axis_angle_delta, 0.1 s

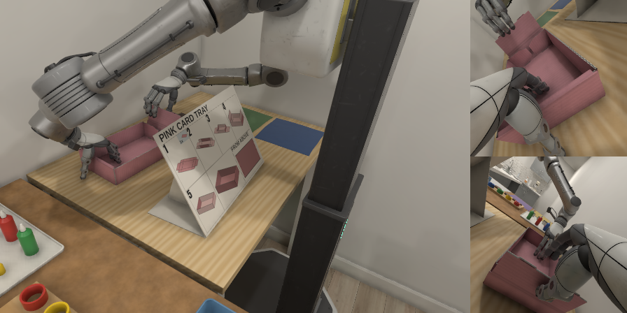R 546 4 122, 3 40 -92, 4 91 40, 58, tips 13 14 134, 25 89 135, 6 89 135, -11 89 132. L 573 265 16, 0 -2 -100, 5 100 -2, 104, tips 9 10 133, 25 -112 135, 6 -117 135, -11 -113 132. Base. Camera -196 785 630, 40 -74 -54, -86 -51 7

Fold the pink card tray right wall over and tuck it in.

right position: -0.1 -3.5 -0.7; rotation: 0.00 0.96 0.27 0.2; gripper: 5.7; thumb: 0.0 0.2 -0.1; index: 0.0 0.0 0.0; middle: 0.0 0.0 0.0; ring: 0.0 0.0 0.0
left position: -0.1 0.1 -0.5; rotation: 0.98 0.17 -0.03 1.6; thumb: 0.0 0.0 0.0; index: 0.0 0.0 0.0; middle: 0.0 0.6 0.1; ring: 0.0 0.0 0.0
base: 0.0 0.0 0.0
